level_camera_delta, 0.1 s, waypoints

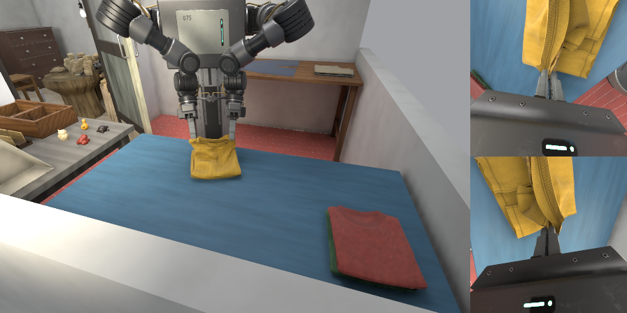R -160 429 797, 12 88 -47, 7 -48 -88, 2. L -18 430 805, -8 87 -48, -8 48 87, 5. Base. Camera 527, -1 54 84, 100 1 0

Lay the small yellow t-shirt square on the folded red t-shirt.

R493505500497495498499 L494504505499498500497 B501500500
